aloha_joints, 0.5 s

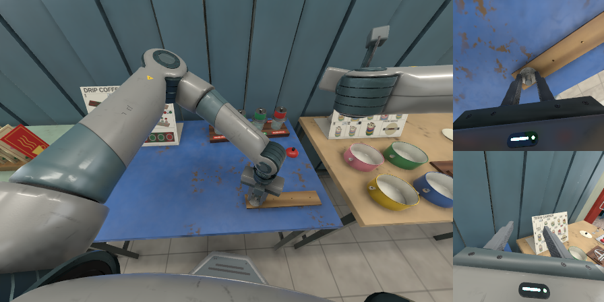R joints 111 47 -100 138 30 -109 102, 641 -297 405, 89 -38 -24, -39 -92 0, 80. L joints 98 0 -115 117 85 -64 100, 393 -77 27, 0 0 -100, -28 -96 0, 35. Torso joints 678. Base. Head 7 49. Camera 133 7 600, 65 8 -75, 12 -99 0
[1.706, -0.005, -2.014, 2.044, 1.491, -1.116, 1.749, 0.27, 1.941, 0.824, -1.753, 2.408, 0.532, -1.903, 1.787, 0.62, 0.678, 0.000, 0.000, 0.000, 0.116, 0.851]

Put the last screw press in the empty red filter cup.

[1.715, -0.007, -2.008, 2.050, 1.493, -1.122, 1.757, 0.00, 1.940, 0.824, -1.754, 2.407, 0.531, -1.902, 1.787, 0.62, 0.678, 0.000, 0.000, 0.000, 0.117, 0.851]
